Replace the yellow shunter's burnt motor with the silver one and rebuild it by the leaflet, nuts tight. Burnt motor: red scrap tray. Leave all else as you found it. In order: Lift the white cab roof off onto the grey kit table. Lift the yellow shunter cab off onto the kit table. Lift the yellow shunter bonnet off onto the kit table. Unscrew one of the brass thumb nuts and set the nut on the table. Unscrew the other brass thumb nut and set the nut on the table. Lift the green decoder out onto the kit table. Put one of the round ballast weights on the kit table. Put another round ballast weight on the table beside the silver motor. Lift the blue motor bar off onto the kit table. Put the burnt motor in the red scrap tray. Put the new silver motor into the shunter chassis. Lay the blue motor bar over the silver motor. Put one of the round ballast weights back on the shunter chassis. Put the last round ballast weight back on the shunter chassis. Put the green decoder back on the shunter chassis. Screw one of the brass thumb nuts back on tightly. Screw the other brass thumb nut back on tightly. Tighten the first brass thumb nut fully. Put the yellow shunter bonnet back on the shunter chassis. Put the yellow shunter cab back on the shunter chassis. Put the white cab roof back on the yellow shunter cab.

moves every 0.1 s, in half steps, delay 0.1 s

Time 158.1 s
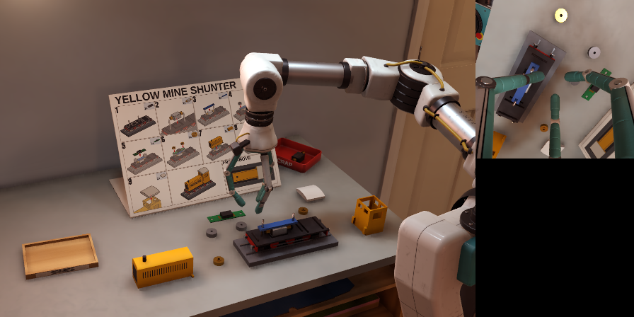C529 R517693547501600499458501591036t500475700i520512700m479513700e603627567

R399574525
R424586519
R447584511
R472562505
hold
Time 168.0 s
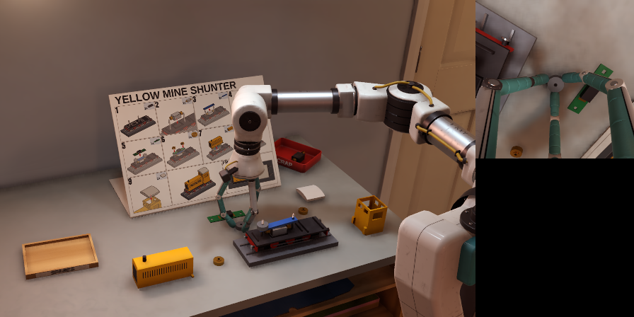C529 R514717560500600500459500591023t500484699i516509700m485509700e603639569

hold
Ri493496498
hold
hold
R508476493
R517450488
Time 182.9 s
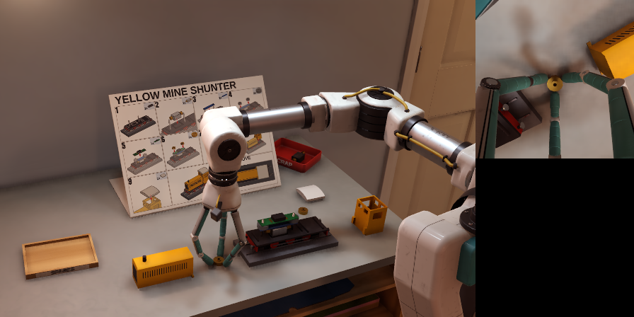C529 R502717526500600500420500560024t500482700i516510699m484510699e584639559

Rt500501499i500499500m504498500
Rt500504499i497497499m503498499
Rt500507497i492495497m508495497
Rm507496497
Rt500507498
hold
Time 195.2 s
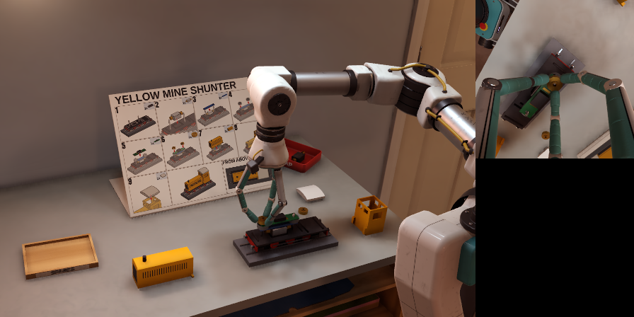C529 R525697537501600500453500588020t500484699i515508699m486509699e607629569

R499498498500650500500
R499498498500650500500m511489495
R499498498500648500500i486496495
R499496498500648500500i485497495m508486495
R501496497502650499500i484499496m505483496e503482497
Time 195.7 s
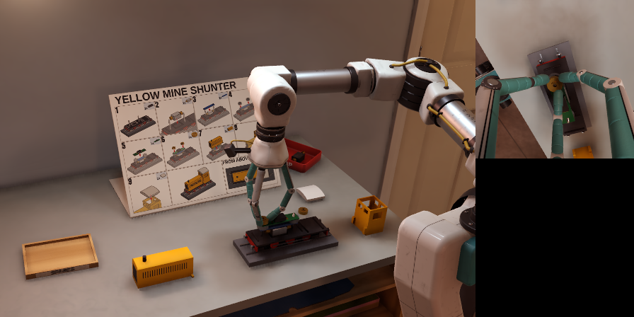C529 R525697538500600499550500587019t500484699i515505698m490512698e608625569

R501496496502650499500i485501496m506482495
R501498496502650499500
R500498494500648500500t500511497i488497496m512489495e500476494
R500498494500648500500
R500498494500648500500t500510497i489495496m515492495
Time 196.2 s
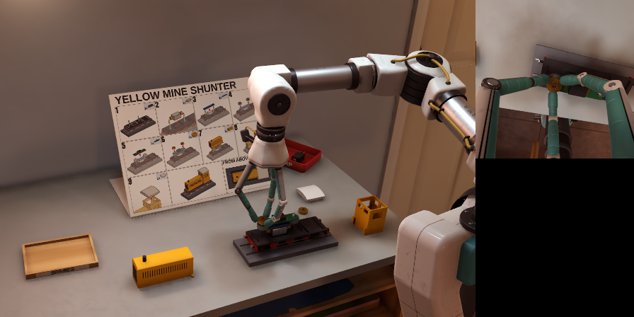C529 R525697538500600500600500503019t500484699i512509699m483507699e608621568

R500498494500648500500
R500498494500648500500
R500498494500648500500i487498496m513488494
R499498496500650500500e503470491
R499498496500650500500i485502496m512486494
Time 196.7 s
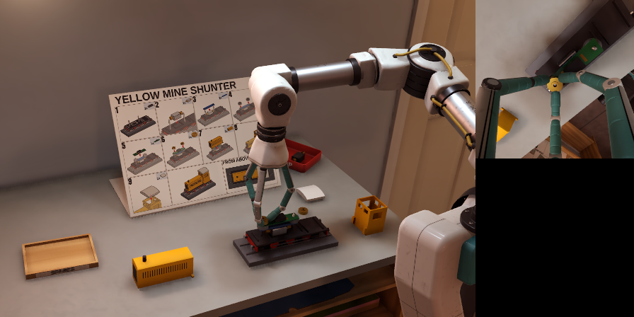C529 R525697538500600500556500417019t500484699i514505699m486509699e609617567

R499496496500650500500i486499496m511488495
R497496497500648500500
R497496497500648500500
R497498497500648500500i487496496m513490495
R497498497500650500500
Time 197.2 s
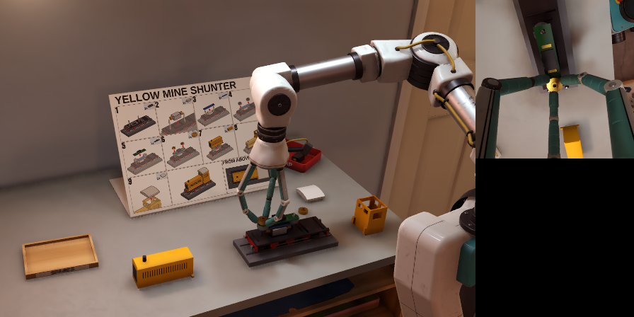C529 R526697537500600500460500408019t500484699i513509699m484507699e609610565

R497498497500626500500m514490494
R497498499500582500500
hold
Ri488495496m514491495
hold
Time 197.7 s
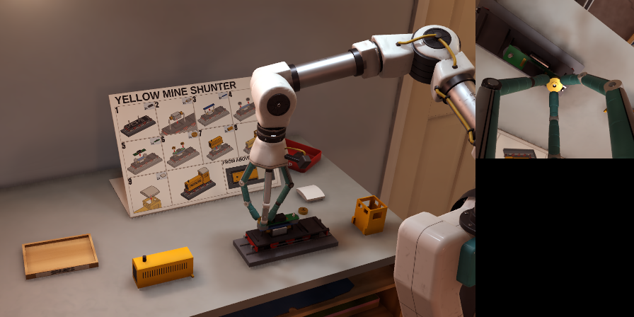C529 R525697537500600500412500452019t500484699i512509699m484507699e609606562

hold
R497488499t500507498i491497497m511493496
R497480499500492500500t500502499i497499499m504498499
R497480499501452502500t500499500i500501500m499500500e505500503
R497484499501404502500t500499500i501501500
R501494497502366499500t500495501i506503501m494503501
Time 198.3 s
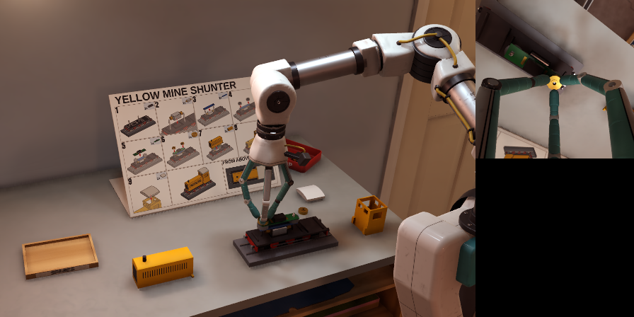C529 R525695537500600500414500448016t500486698i511508698m487506699e609605562

R501498497502348499500t500495501i506502501m496503501
R499500498502342499500
R499498496500340500500
R499498496500340500500t500499500m500501500
R499498498500340500500e500532513
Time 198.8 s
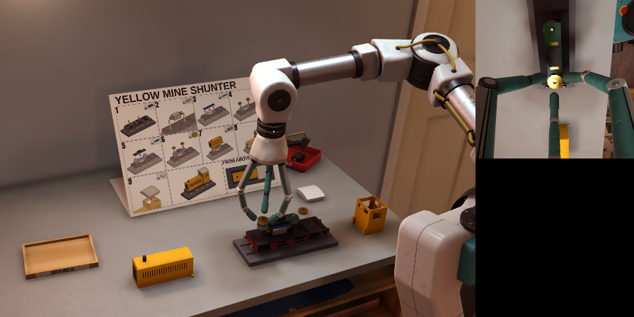C529 R525694537500600500495500400029t500479699i518511700m481510700e609611565

R501498497500340500500
R501498497500340500500
R501498496500340500500
R499498498500340500500
R499498498501340502500e501528508
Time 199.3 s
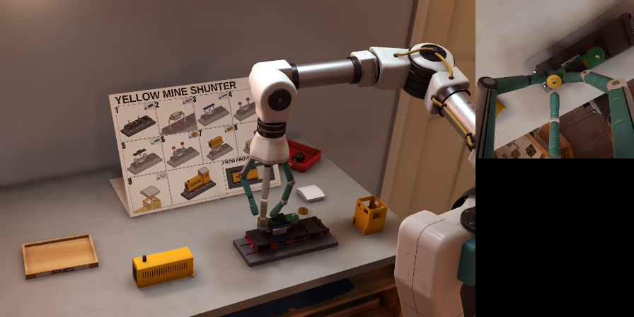C529 R525694537500600499586499450030t500479699i518511700m481511700e609617567

R499498496501340502500
R499498498501340502500
R499498496500340500500
R499498498500340500500e499518504
R499498498502340499500
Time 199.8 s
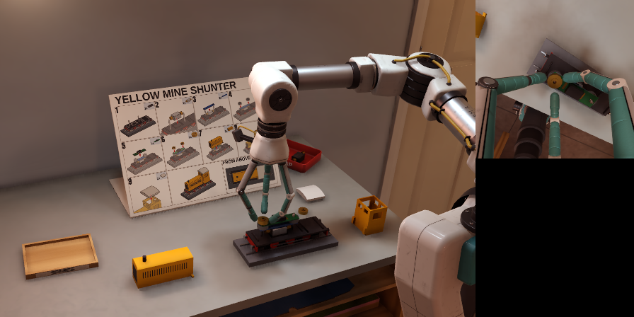C529 R525694538500600500585500553030t500479699i518511700m481511700e609623569

R499498496500340500500
R499498496500340500500
R499498496500340500500
R501498497500340500500
R501498496500340500500
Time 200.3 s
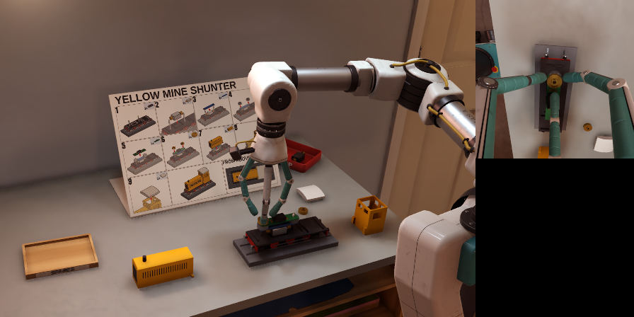C529 R525694538500600500492500600030t500479699i518511700m481511700e608626569

R499498498500340500500e501516504
R499502498500340500500
R499504496500348500500
R499508496500388500500
R499508496
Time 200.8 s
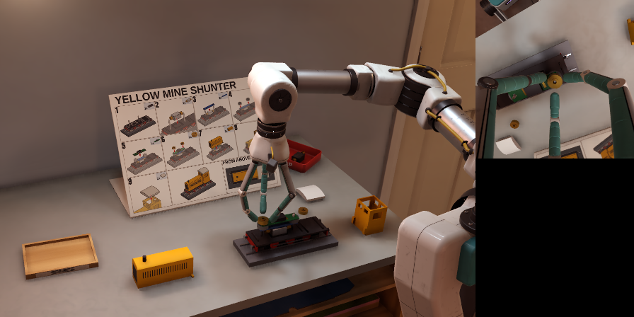C529 R525695538500600500408500540030t500479699i518511700m481511700e608630570

R499508498500474500500
R499506498
hold
hold
hold
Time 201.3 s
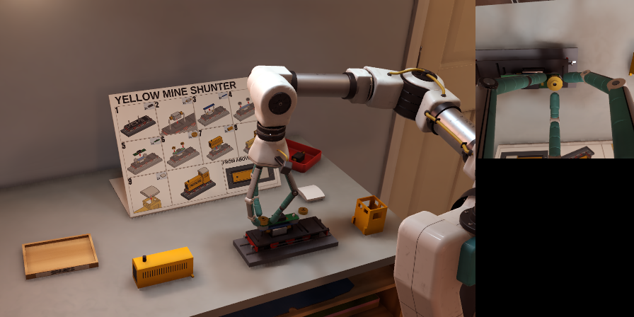C529 R525696538500600500401500512030t500479699i518511700m481511700e607632570

Rt500503500i498498500m503498500
Rt500505500i496497500m505497500
Rt500505500i496497500
Rt500505500i496497500m505497500
Rt500502499i497499499m503498499
Rt500506498i492496497m508495497
Rt500510496i487493494m513492494
Rt500511496i485492494m515492494
R501498496500508500500i486492495
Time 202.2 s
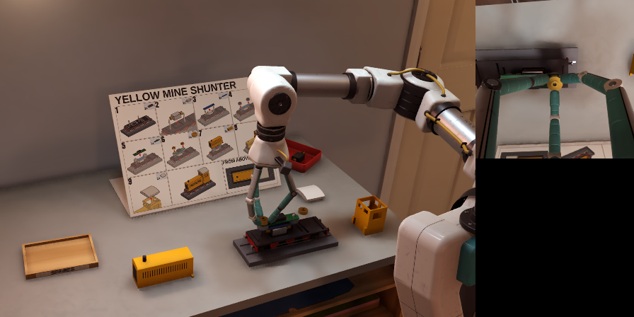C529 R525696538500600500401500513019t500484699i514508699m486508699e607632570

R499498496500544500500
R499498496500588500500
R499498496502624499500m513491495e504486499
R499498496502640499500
R499498496502646499500
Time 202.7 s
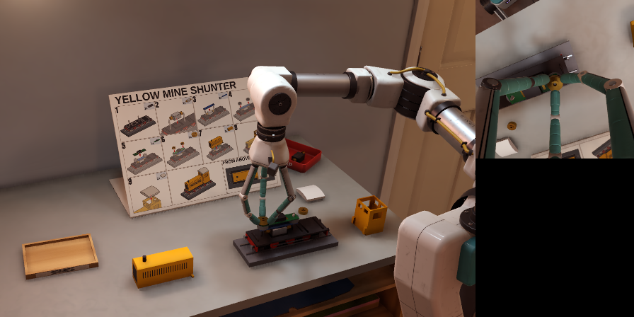C529 R525697538500600500416500555019t500484699i515508699m487508699e608631570

R499498496500648500500
R499498498500650500500
R499498498500650500500e506486500
R499498498500650500500
R499498498500648500500t500510497i485494495m512489495
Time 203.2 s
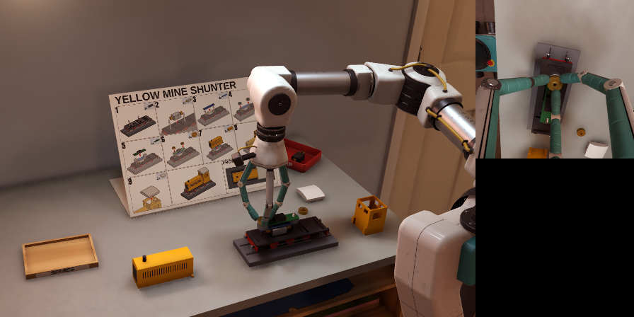C529 R525697537500600500502500600019t500484699i515507699m488509699e608628569

R499498498500648500500
R499498498500648500500
R499498496502650499500e503482497
R499498498502650499500
R499498498502650499500
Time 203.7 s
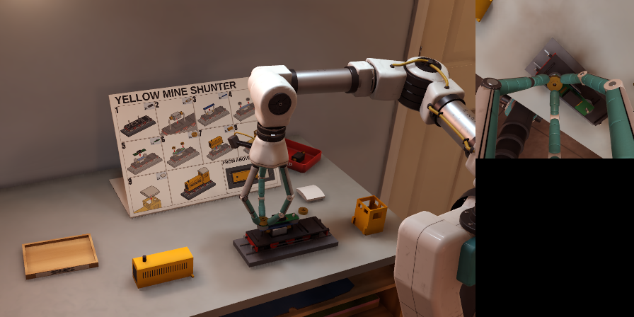C529 R525697537500600500586500552019t500484699i514508699m486508700e608625569

R499498498500648500500e505478496
R499498498500648500500
R499498498500648500500
R499498496500648500500i487492495m514491494
R499500498500650500500
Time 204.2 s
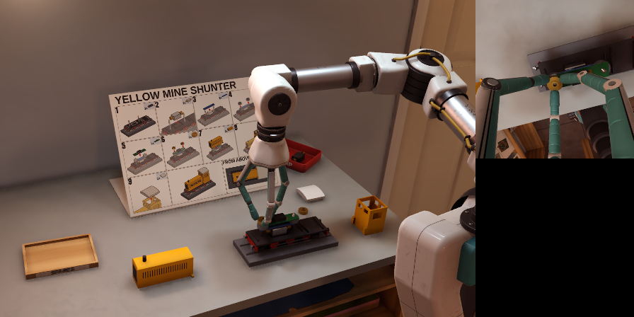C529 R525697537500600500589500455019t500484699i514507699m486508700e609620568

R499498498500650500500e502472493
R501498497500650500500i485496495m513489494
R501498497500648500500
R499498496500648500500
R499498496499648498500
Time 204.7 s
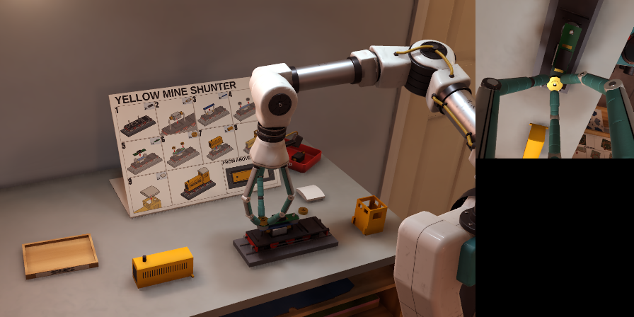C529 R525697538500600500509500400019t500484699i514509699m486508699e609615566

R499498496499650498500i487492495
R499498498500650500500
R499498498500642500500
R499498498500604500500e501474489
R499498498500560500500
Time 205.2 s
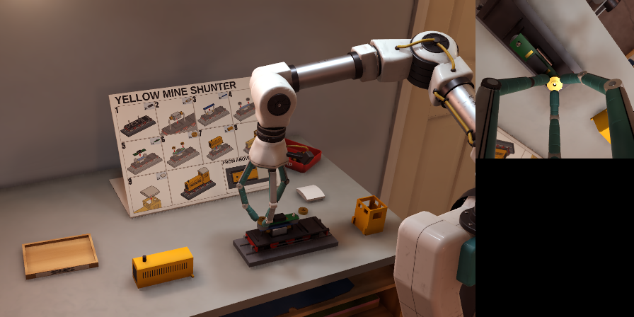C529 R525697538500600500421500438019t500484699i514508699m486508699e609610564

hold
hold
hold
hold
R499488496t500505499i493497498m507495498
R499482496500492500500t500501500i500500501m500500501
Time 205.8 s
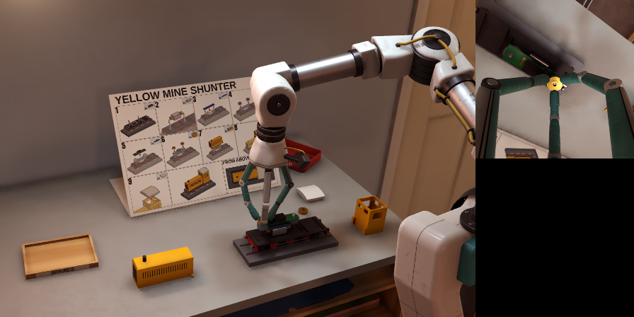C529 R525697538500600500412500453019t500484699i514508699m486508699e609607563

R499480498500452500500t500499500i501500500m499500500
R501486497500404500500t500498500i502501500m498501500
R501496497500366500500t500495501i504503500m495503500
R499498498500348500500i504502500m496503500
R499498496500342500500t500497500
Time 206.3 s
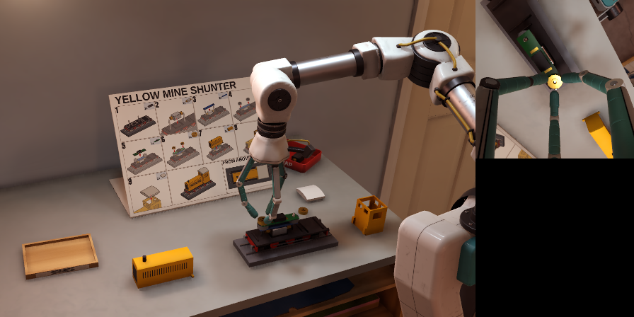C529 R525694538500600500445500417025t500481699i517510699m483509700e609609564

R499498496502340499500i501501500
R499498498502340499500t500499500
R499498496500340500500e501530510
R499498498500340500500
R501498496500340500500
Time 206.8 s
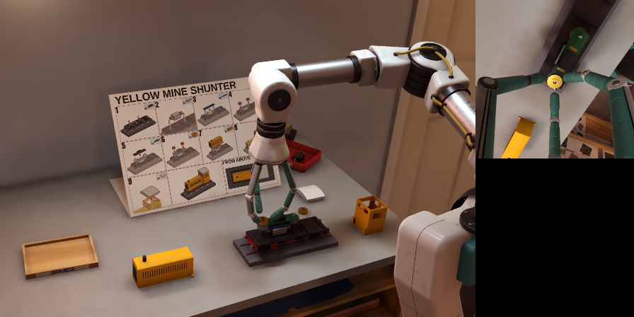C529 R525694537500600500548500412030t500479699i518511699m482511700e609616567

R499498498501340502500
R501498497501340502500e501528508
R499498496500340500500
R499498496502340499500
R499498496500340500500
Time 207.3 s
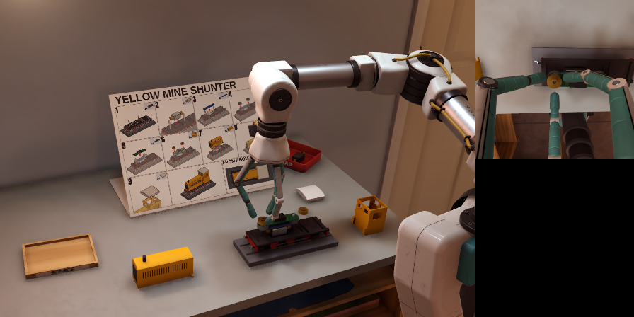C529 R525694538500600500600500502030t500479699i518511699m482511700e609621568

R499500498500340500500e502522506
R501498497500340500500
R499498498500340500500
R499498496500338500500
R499500498500338500500
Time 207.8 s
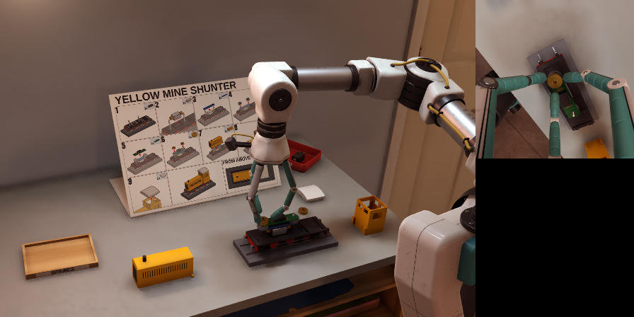C529 R525694537500600500545500590030t500479699i518511699m482511700e608625569

R499498496500340500500
R499498496500340500500e501516504
R499498496500340500500
R499500496500340500500
R499502498500340500500
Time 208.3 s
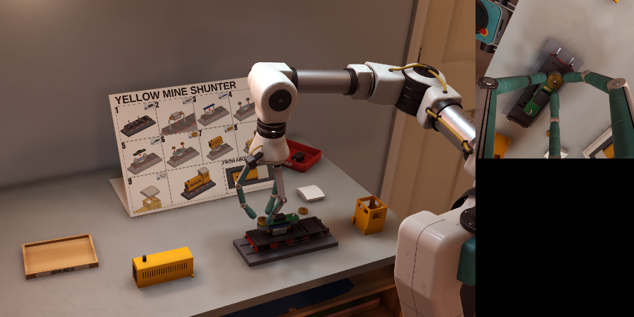C529 R525694537500600500441500581030t500479699i518511699m482511700e608629570

R501504497500348500500
R501506497500388500500
R501508497500434500500
R499508496
R499506496
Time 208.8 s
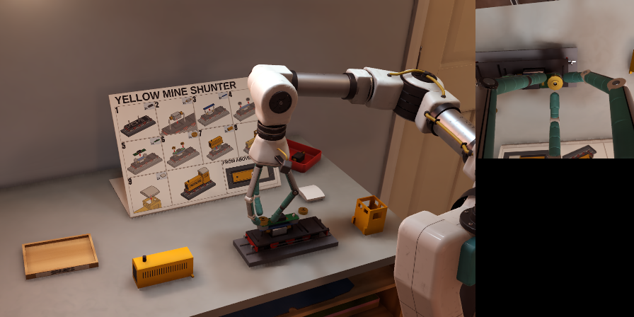C529 R525696537500600500401500513030t500479699i518511699m482511700e607632570

hold
hold
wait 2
R499498498t500505500i496497500m505497500
hold
Rt500505500i496497500m505497500
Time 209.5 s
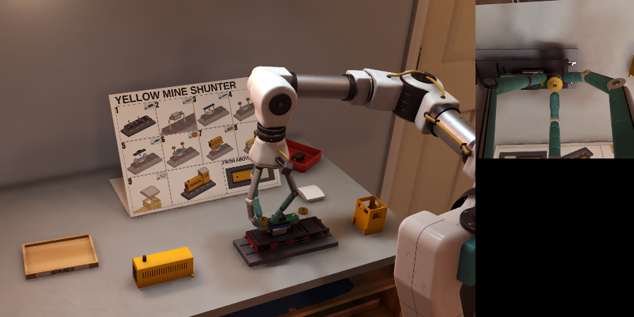C529 R525697537500600500401500511028t500480699i518510699m482510700e607633570

Rt500501500i499500500m501500500
Rt500504499i494497498m506497498
Rt500508497i489494496m511493495
Rt500511496i485492494m515491494
Rt500509497i488493496m512493496
R499498496500524500500t500507498i490495497m509494497
R499498496500568500500e502492499
R499498496502610499500
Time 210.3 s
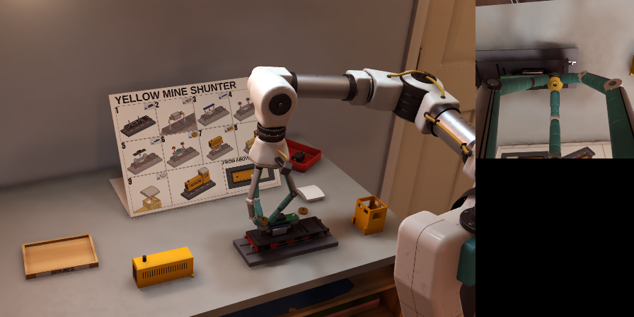C529 R525697537500600500401500516020t500484699i514508699m486509699e607633570

R499498498502636499500
R499498496500644500500
R499498498500648500500e506486500
R499498498500648500500
R499498498500650500500t500508498i489495496m511492496
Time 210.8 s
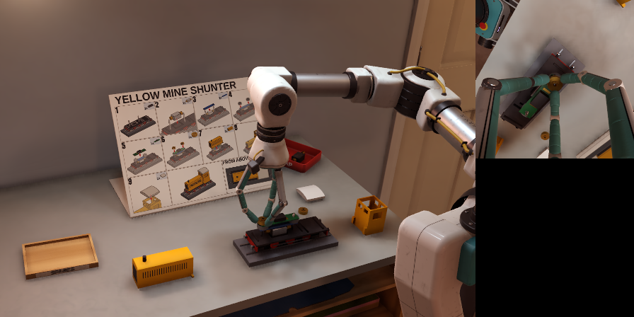C529 R525697537500600500452500588020t500484699i515508699m486508699e608631570

R499498498500650500500t500509497i487494495m512492495
R499498498500650500500t500507498i490496497m508492497
R501498497500648500500m506491497
R499498496502648499500t500508497i489496496m506491497e506480498
R501498496502650499500t500509497i487496496m508490496
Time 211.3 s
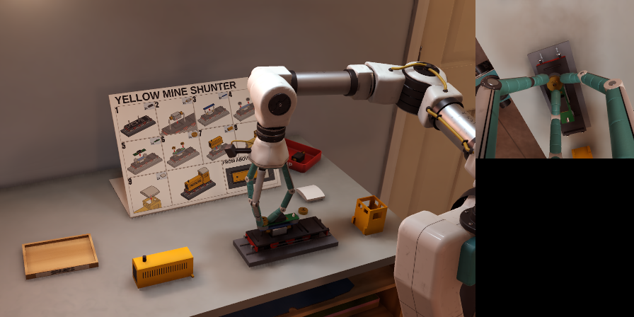C529 R525697537500600500549500587020t500484699i514508699m486508699e608628570

R499498496500650500500t500508497i490496496m509493496
R499498496500650500500t500508498i490495497
R501498497500648500500t500509498i489494496m511492496
R501498496500648500500t500507498i491495497m509493497
R499498496500650500500t500508497i490495496m511493496e505478496
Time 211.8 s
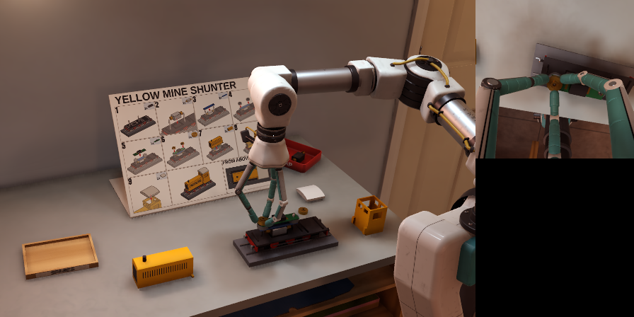C529 R525697538500600500600500504020t500484699i514508699m486508699e608624569

R499498496500650500500t500509497i489494496m511492496
R499498498500650500500t500507498i490496497m508493497
R499498496500648500500i490498497
R501498497500648500500i489499497m508492497
R501498497500650500500t500508498i488501497m509489496
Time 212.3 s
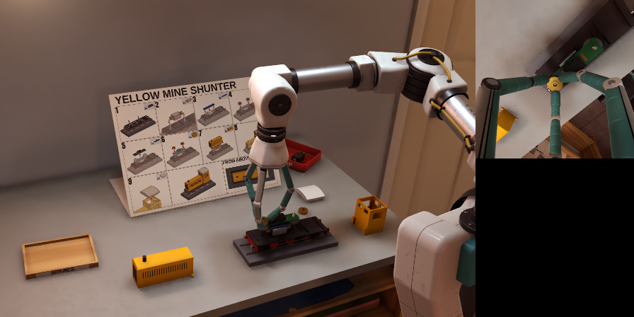C529 R525697538500600500557500418019t500484699i515505699m487509699e609619568

R499498496500650500500t500507498i490498497m508491496
R499498496500650500500t500508498i490495497m511492496
R499498496499650498500t500509497i489494496m513492495e498468488
R499498496500650500500t500511497i487493496m514491495
R499498498500650500500
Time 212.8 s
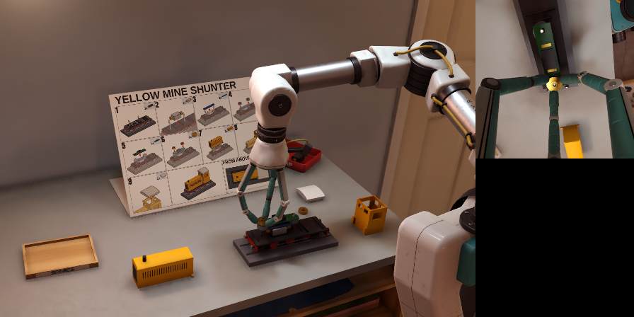C529 R525697537500600500459500409020t500484699i514508699m485507699e609615566

R499498498500624500500
R499498498500582500500
hold
Rt500508498i489494496m512492496
Rt500507498i491496497m510494496
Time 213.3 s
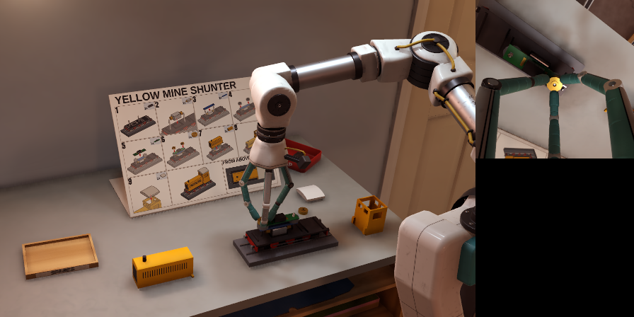C529 R525697537500600500412500452019t500484699i514508699m485507699e609610564

hold
R499494498t500505499i493497498m507495498
R499470498500498500500t500502499i498499499m502498499
R503446501500492500500t500499500i501500500m499500500
R511436515500466500500t500498500i501501500
R523446530500436500500t500492501i507504501m493505501
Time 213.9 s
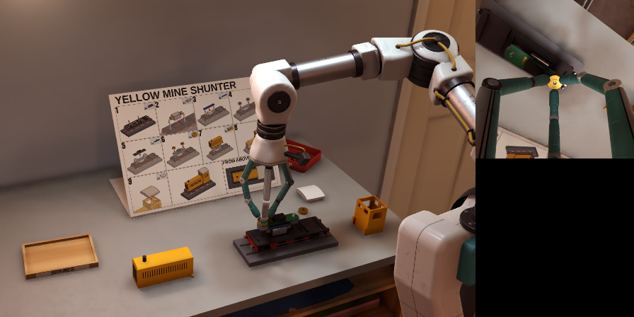C529 R525694538500600500412500452017t500485698i512507698m487506699e609608564

R535474548500404500500i507504500
R540498558500384500500t500495500i505503500
R546518565500372500500t500498500
R547528567502366499500
R547538567502364499500e553546527
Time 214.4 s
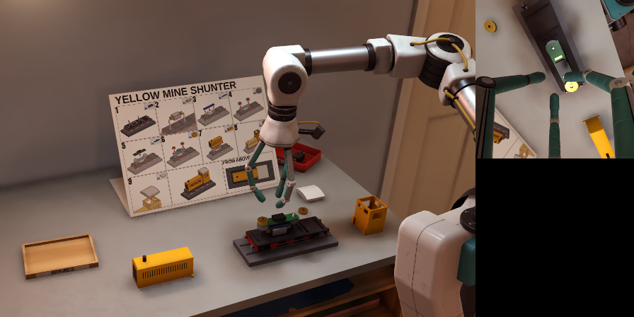C529 R531689547500600500455500411034t500476699i520512699m480511700e618612568

R547544567502364499500
R546548565502364499500
R547550567502364499500
R547550567502362499500
R548552569502362499500
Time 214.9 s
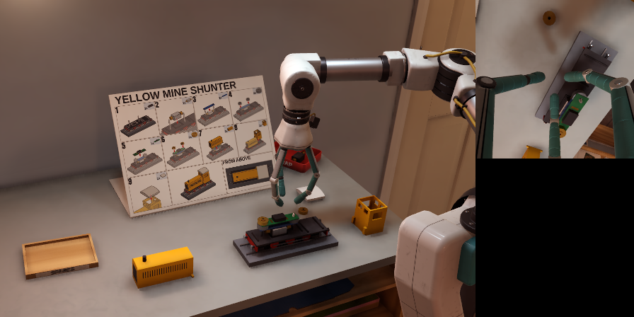C529 R541697561500600500544500410034t500476699i520512699m480511700e629621573

R548552569500362500500e554546512
R547552567500364500500e551540508
R546550565500368500500
R542544558502380499500
R530532541502414499500
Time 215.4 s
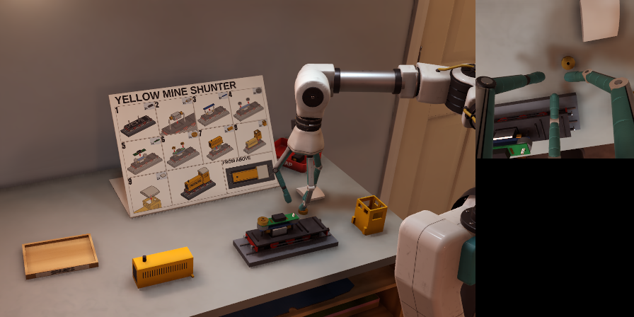C529 R550708574500600500598500481034t500476699i520512699m480511700e639630575

hold
hold
R500498500500494500500
hold
hold
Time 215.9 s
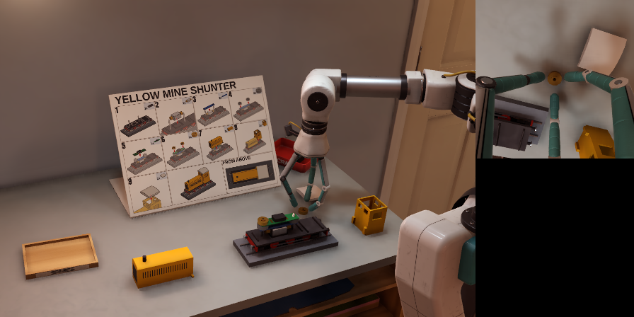C529 R554712580500600500598500519034t500476699i520512699m480511700e642633576

hold
R499516496
R499534498
R499536498
hold
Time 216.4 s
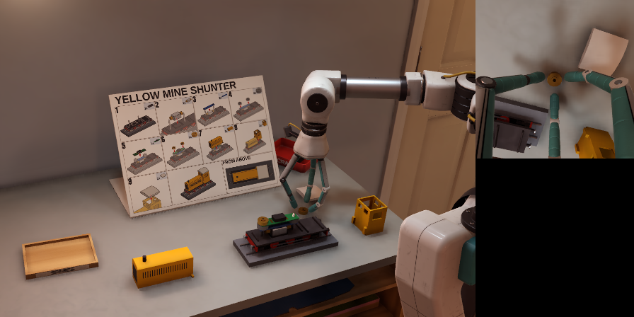C529 R554714580500600500598500519034t500476699i520512699m480511700e642634576

hold
hold
Rm499501500
hold
Rt500504500i497498500m505498500
Rm504498500
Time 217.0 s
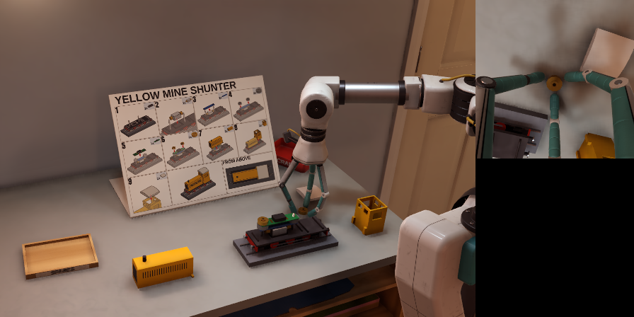C529 R554717580500600500598500519034t500476699i520512699m480511699e642636576

Rt500505500i497498500m504498500
Rt500504500i497498500m504497500
Rt500504500i497498500m504498500
Rt500505500i497498500m504498500
Rt500499500i501500500m504498500
Rt500503499i496497499m505497499
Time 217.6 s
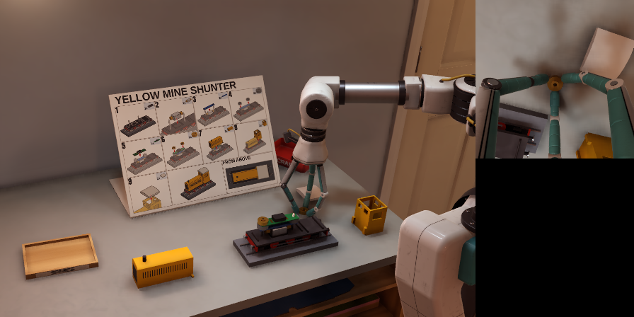C529 R554717580500600500598500519022t500483700i516509699m485509700e642636576

Rt500506498i492495497m508495497
Ri491496497m507496497
Rt500507498m508496497
hold
Rt500506498i493495498
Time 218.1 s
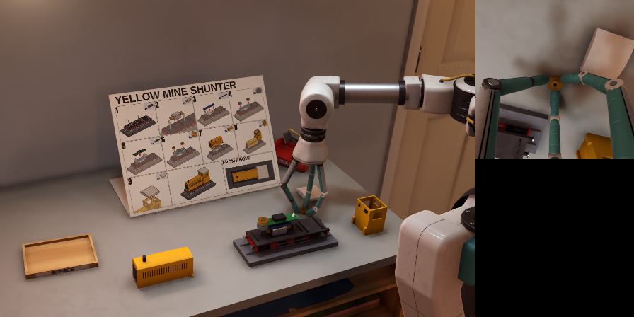C529 R554717580500600500598500519020t500484699i515509699m486508699e642636576

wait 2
R495480485500470500500
R491464471500440500500
R485446454501402502500
R482442445501378502500e489476497
R482442439500364500500
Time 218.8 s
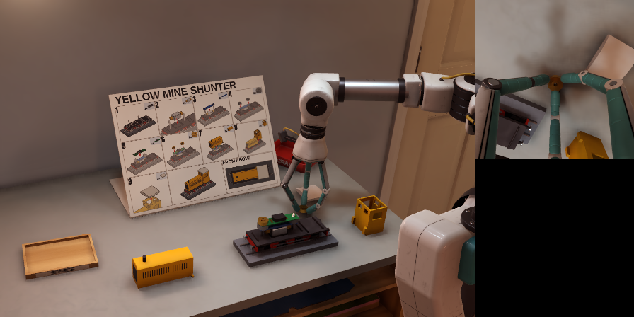C529 R553713577500600500590500543020t500484699i515509699m486509699e642634576

R481444437500358500500
R481444435500358500500
R481446437500356500500
R481448437500356500500i491496497m507494497e476486497
R479450437500356500500e472486497
